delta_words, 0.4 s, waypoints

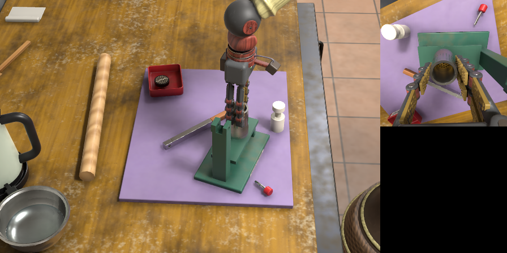R 92 1067 1179, 0 100 0, -39 0 -92, 48. Camera 1224, -2 69 73, 100 3 0

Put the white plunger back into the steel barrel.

R left 3 down 3 away 1 cw 1 open 13
